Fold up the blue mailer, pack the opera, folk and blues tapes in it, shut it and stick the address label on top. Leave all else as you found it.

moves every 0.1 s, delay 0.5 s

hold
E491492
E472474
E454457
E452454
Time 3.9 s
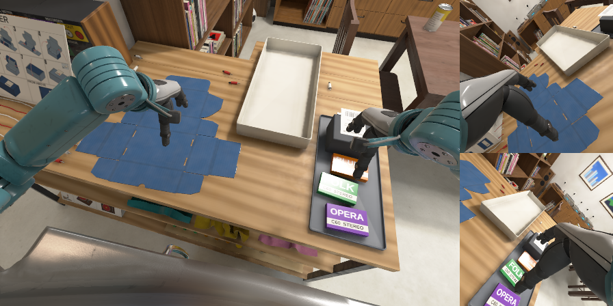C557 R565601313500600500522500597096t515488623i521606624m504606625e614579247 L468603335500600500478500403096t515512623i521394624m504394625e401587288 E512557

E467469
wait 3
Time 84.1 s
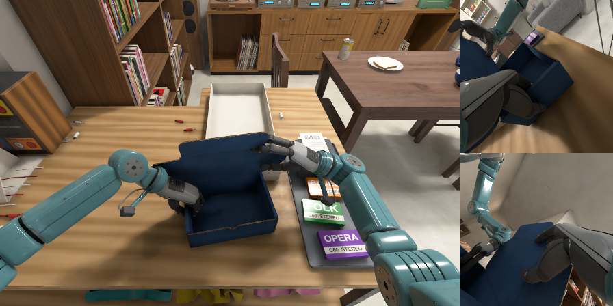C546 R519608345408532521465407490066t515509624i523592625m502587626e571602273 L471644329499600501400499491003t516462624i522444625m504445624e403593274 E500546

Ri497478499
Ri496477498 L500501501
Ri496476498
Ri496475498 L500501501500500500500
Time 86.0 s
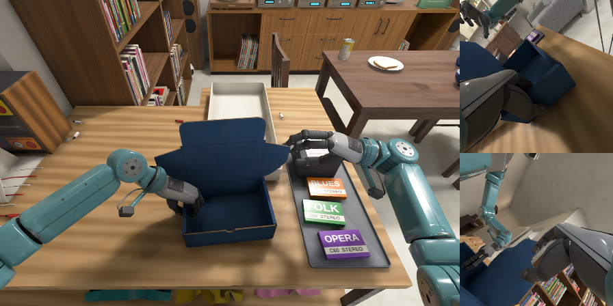C546 R541599338416550522447416489049t515509624i518565623m508582625e586601267 L471644328499600500400499491009t516465624i522441625m504441625e403592273 E500546

R528532464499501465500 L499461500
R530543474499501475500 L489464494501500500500
R530552487499500488500 L476467488502501500500
R521539496499500496500 L465473488505501500500
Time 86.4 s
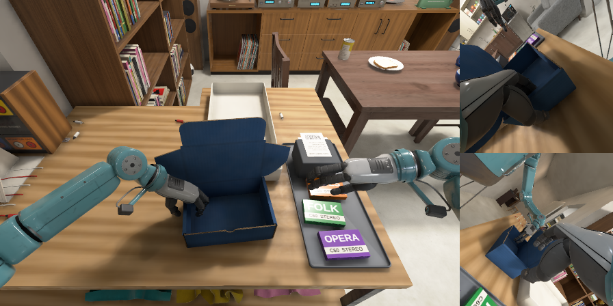C546 R556611319463590522407463495059t515509624i521583625m505584625e611594246 L471638328500600500400500492049t516485625i521421626m504421625e402591275 E500546

R508516499 L458479495508502500500
L455482499509502501500
L455483500509502501500
L470489500507502501500
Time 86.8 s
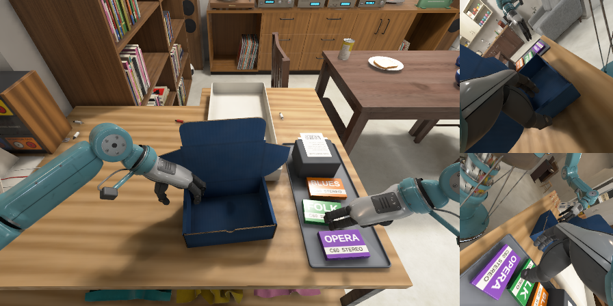C546 R570630307498598521400499496059t515510624i521584625m505584625e618588235 L466622325500600502400500492059t516490625i521416625m504416625e395585274 E500546

hold
L499500501500500500500
hold
hold
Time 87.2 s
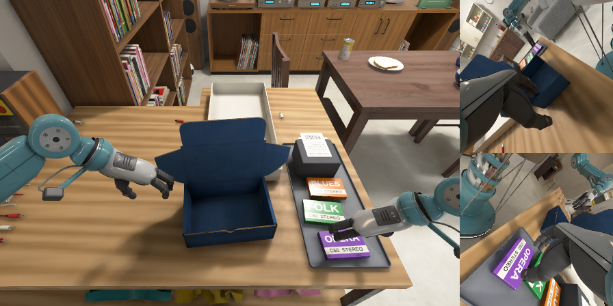C546 R572634307499598521400500497059t515510624i521584625m505584625e618588234 L447613325499599515400500495060t516490625i521416625m504416625e381578264 E500546

hold
hold
R501499500
hold
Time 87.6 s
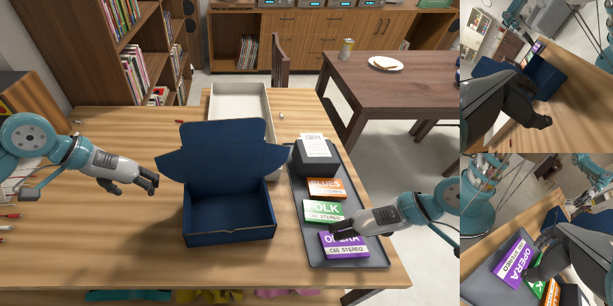C546 R572634307499598521400500497059t515510624i521584625m505584625e618588234 L444612325500598517400500496060t516490625i521416625m504416625e379576262 E500546

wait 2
Rt500499500i500502500
Rt500491500i500512498m499506499
Rt499476497i500527494m499520496
Rt499465490i500536487m500531491
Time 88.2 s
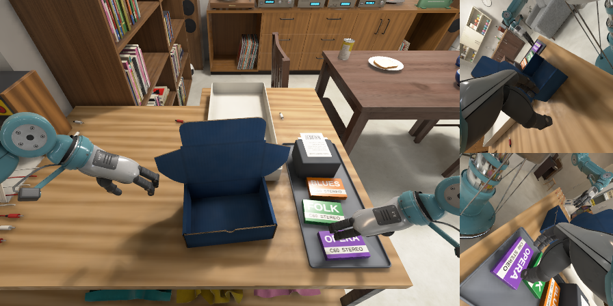C546 R573634307499598521400500497059t515510624i521584625m505584625e618588234 L444612325499598517400500496060t516490625i521416625m504416625e379576263 E500546

Rt500466485i500533485m500537485
Rt500476484i500521487m500526488
Rt501488491m500515492
Rt501496496m500507496
Rt501498498
R499507500t500505504i500496504m500495504
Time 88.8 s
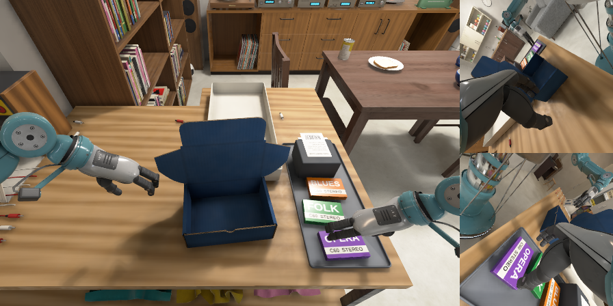C546 R573634307499598521400500497096t514482620i521614617m504608620e618588234 L444612325499598517400500496060t516490625i521416625m504416625e379576262 E500546

R498523501t500512509i500490509m500489510
R498535502i500489509m500488509
R498534501t500510506i500489508m500495504
R499524500t500505503i500495504m500495503
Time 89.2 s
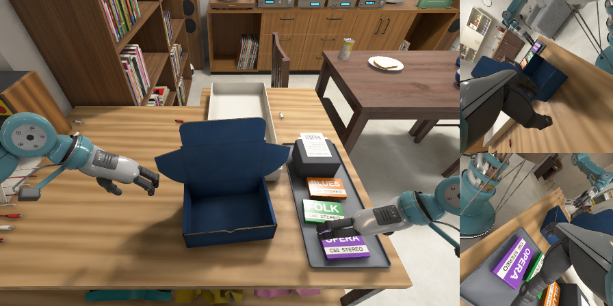C546 R573634307499598521400500497096t515465608i521629607m504629609e618588234 L444612325499598517400500496060t516490625i521416625m504416625e379576263 E500546

R500512500t500502502i501500500m500499500
Rt500499500i500496502m500495502
Rt500495496i500498501m500498501
Rt500499499
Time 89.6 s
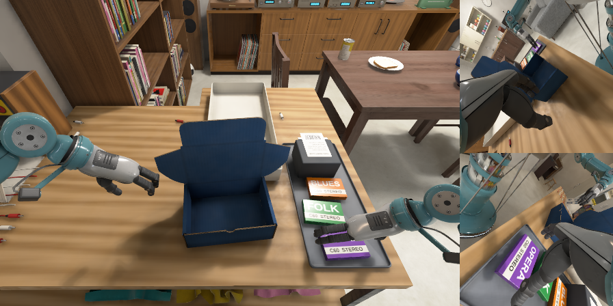C546 R572644307499598520400500497096t515475615i521620615m504619618e615593234 L444612325499598517400500496060t516490625i521416625m504416625e379576262 E500546

Rt500505502i500499500
Rt499500500i500501500
Rt500504502i500495503m500494504
Rt500508505i500491506m500489506
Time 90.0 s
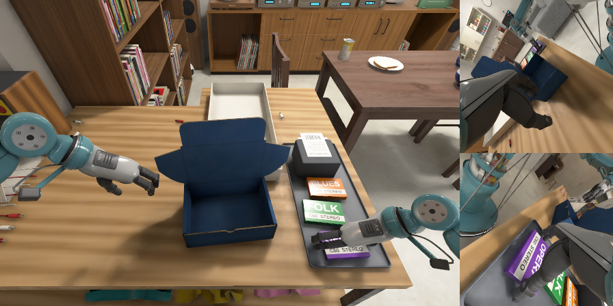C546 R572649307499598521400500496096t515478618i521615618m504616619e614594234 L444612325499598517400500496060t516490625i521416625m504416625e379576262 E500546

Rt500510506i500489506m500488505
Rt500508504i500488504m500489502
Rt500505502i500495502m500501500
Rt501511503i500494502m500502500
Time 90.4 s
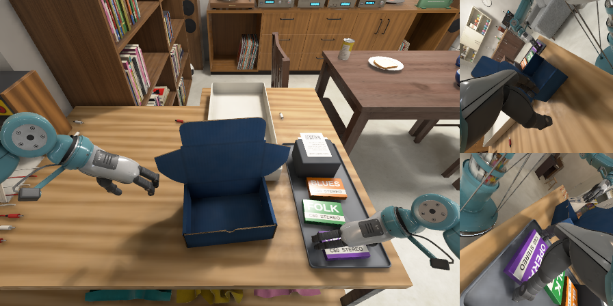C546 R572649307499598521400500497096t515478618i521615619m504615620e614594234 L444612325499598517400500496060t516490625i521416625m504416625e379576263 E500546

Ri500496502m500502500
Rt501510502m500499500
Rt500508502i500493503m500498500
hold
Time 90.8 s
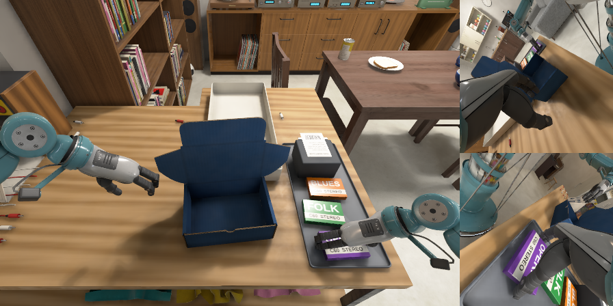C546 R572648307499598521400500497096t515481621i521607623m504605625e614594234 L444612325499598517400500496060t516490625i521416625m504416625e379576263 E500546

Rt500507502i500490503m500497500
hold
R499495500t500509502
R499479500501499499500t500510503i500491503m500497501
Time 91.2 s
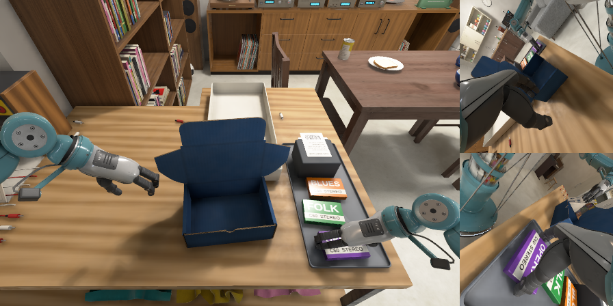C546 R572648308499598521400499497096t515485622i521610622m504607625e614594234 L444612325499598517400500496060t516490625i521416625m504416625e379576263 E500546

R495461501
R487447501t499511503i499489504m500495501
R475447507500499500500
R461464520500497500500t500514503
R450482531e468518549
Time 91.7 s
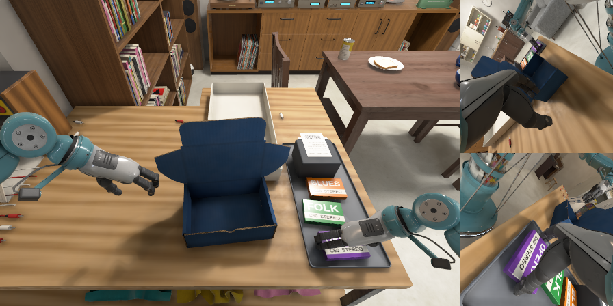C546 R572647307499598520400500496096t516486622i521609623m504607624e614594234 L444612325499598517400500496060t516490625i521416625m504416625e379576262 E500546

R443492532499498500500
R438497525500498501500
R435499515501498501500
R434500507
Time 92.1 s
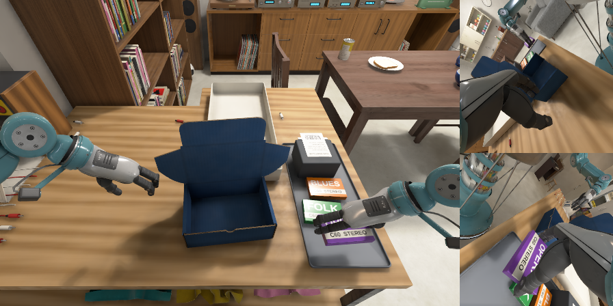C546 R561625312499598522400501494096t515484621i521609623m504606625e615590244 L444612325499598517400500496060t516490625i521416625m504416625e379576263 E500546

R433500503500499500500t499511503
R434502502
R438508503
R450518503501499501500e461508506
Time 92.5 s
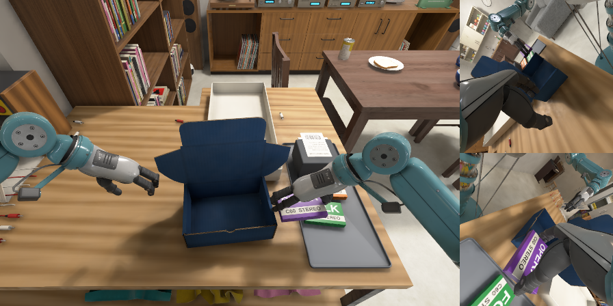C546 R535623323499598521400501491096t515486622i521610623m504607625e597597263 L444612325499598517400500496060t516490625i521416625m504416625e379576262 E500546

R471532502
R489542501
R499546501
R501540501t501515504m501498501
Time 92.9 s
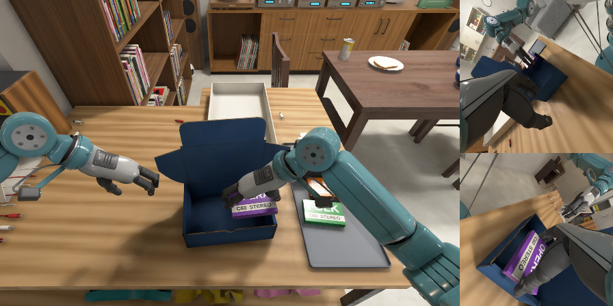C546 R510624324499598521401501490096t515484621i521608623m504606625e583599271 L444612325499598517400500496060t516490625i521416625m504416625e379576262 E500546

R501528501
R500515500
R500506499
hold
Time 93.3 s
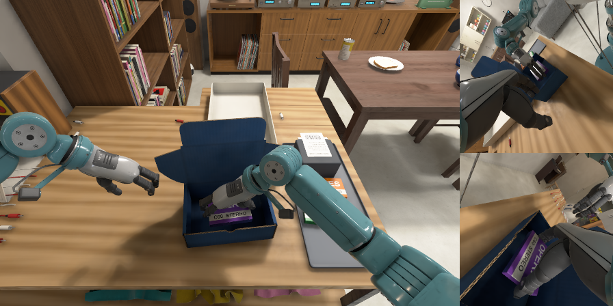C546 R498641326498598521401501489096t514483621i521608623m504605625e571603270 L444612325499598517400500496060t516490625i521416625m504416625e379576263 E500546

hold
R501501500t501508502i500494502m500498500
R501496500t500501500i500499500m500499500
R500473499t500499500i500501500m500501500
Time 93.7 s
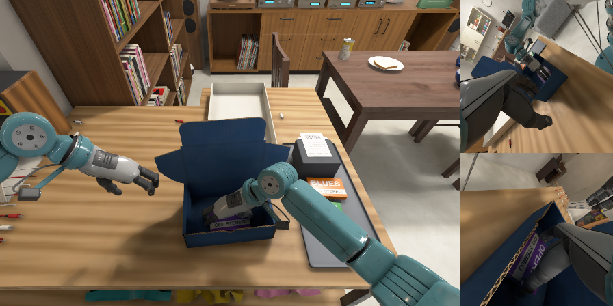C546 R498648326498598521401500489096t515483621i521608623m505605626e570605269 L444612325499598517400500496060t516490625i521416625m504416625e379576263 E500546

R502449498t499498498i500501499m500502499
R513442499500501500500t499498499i500505498m500503499
R528450500499502500500t500495497i500509495m500507496
R549470503499503500500t502492495i500512493m500511493
R565489505500504500500t502494496i501510494
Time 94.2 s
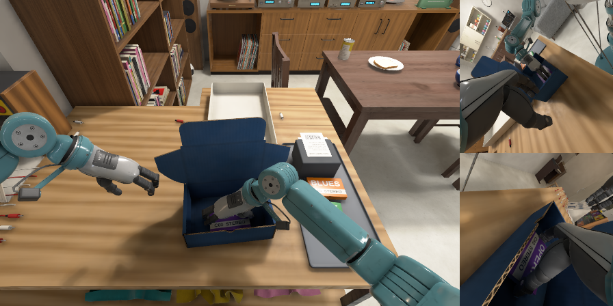C546 R499648326498598521401500489096t515484621i521609623m504606625e570605269 L444612325499598517400500496060t516490625i521416625m504416625e379576262 E500546

R573498505500505500500t500497497i501509494e545494479
R573500507500505499500t499500499i501506495e541492478
R570504514499505499500i500505496
R567508523499505500500
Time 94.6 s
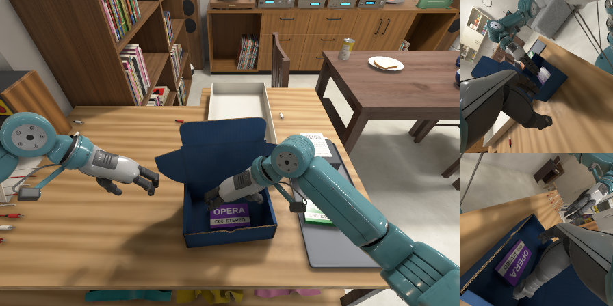C546 R507624325498598521400500491096t515480619i520611622m504611623e581599272 L444612325500598517400500496060t516490625i521416625m504416625e379576262 E500546

R562514534500505500500i500499500
R557519542500505499500
R554520545500505499500
R549519542500504499500i500499500
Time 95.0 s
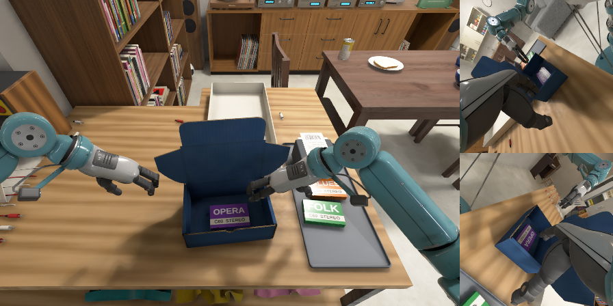C546 R538623328500598522400500498096t516476616i521619618m504618618e599596263 L444612325500598517400500496060t516490625i521416625m504416625e379576263 E500546

R530512526
R509504509501501499500
R500501501
hold
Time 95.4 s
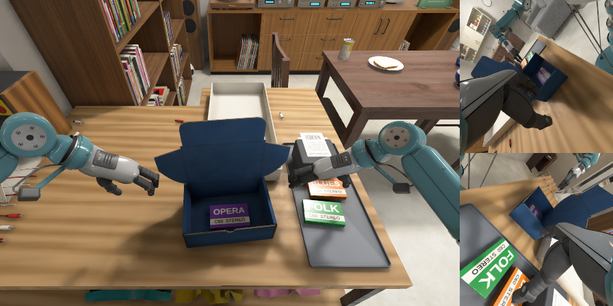C546 R565629343501598521400500505096t515476616i521619617m504618618e601590268 L444612325499598517400500496060t516490625i521416625m504416625e379576262 E500546

R499503501t500501501i500497502m500498502
R497518501500499499500t500503502i500499500m499500500
R495534500t500505502i500497501m500498500
R495536500500499500500t500502501i500499501m500498501
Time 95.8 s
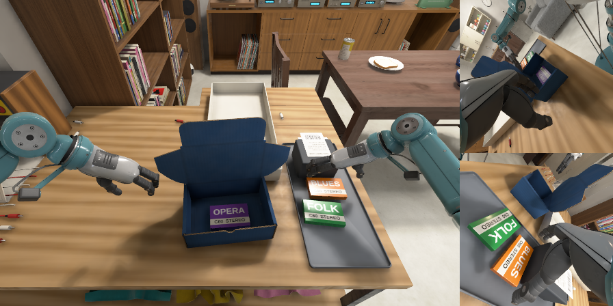C546 R576633352501598521400500508096t515476616i521618617m504618618e599587273 L444612325499598517400500496060t516490625i521416625m504416625e379576262 E500546

R498528500t500501501i500499501m500499501
R499516500t500504502i500497502m500498501
Rt500498500i500499501m500499501
Rt500499500
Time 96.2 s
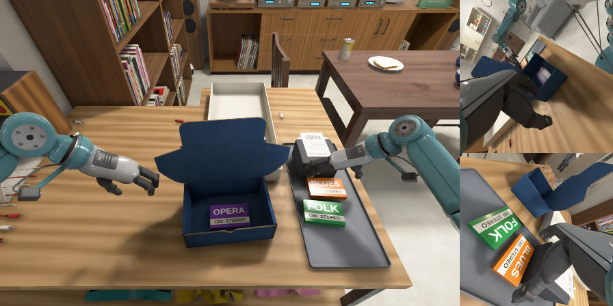C546 R576637352502598521400501508096t515477617i521616618m504617619e598587273 L444612325499598517400500496060t516490625i521416625m504416625e379576263 E500546

Rt500498499
Rt500501501i500497502m500498502
Rt500507504i500491505m500492505
Rt500511506i500487506m500488505
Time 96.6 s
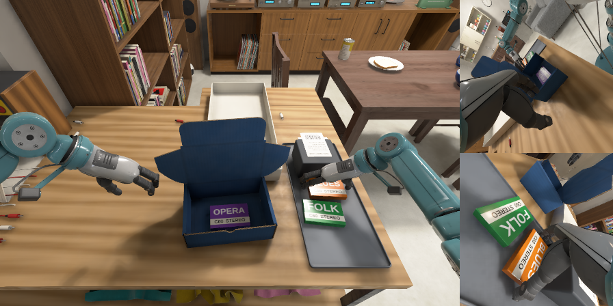C546 R574649352502598521400500507096t515481619i521614619m504616619e594590275 L444612325499598517400500496060t516490625i521416625m504416625e379576262 E500546

Rt500513505i500487504m500487503
R501501499t500504501i500496501m500499500
Rt500509502i500496501
Rt500509502
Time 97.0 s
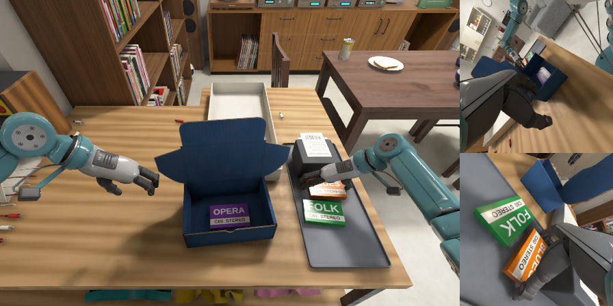C546 R574649352502598521400501507096t515479619i521613620m504614621e594590275 L444612325499598517400500496060t516490625i521416625m504416625e379576263 E500546

Rt500510503i500493503m501500500
Ri500491503m500497500
Rt500509502i500489504m500496501
hold
